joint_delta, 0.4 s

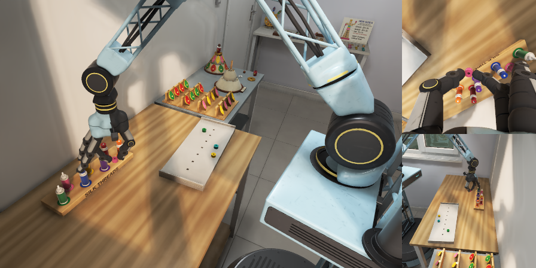R joints -6 40 20 103 -19 40 -22, 679 246 137, 0 1 -100, 52 86 1, 15, tips 0 -21 176, 30 106 172, 0 18 177, -30 100 174. Torso joints 545. Camera 94 637 713, 44 -69 -58, -81 -58 6

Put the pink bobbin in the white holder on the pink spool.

R465583532342468584439486t500504498i500506496m500494498r500500500
